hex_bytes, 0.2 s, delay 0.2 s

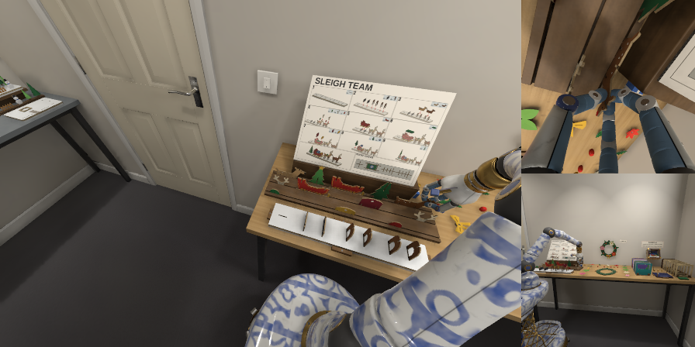R 567 538 364, -4 96 27, 35 -24 91, 1, tips 0 -10 146, 7 5 146, -6 5 147. Base. Head 16 48. Camera 605, 0 74 67, 100 0 0

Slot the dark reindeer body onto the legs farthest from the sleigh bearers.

88D6A16948A78007FCFFF800800800800800800800800800800800800800800
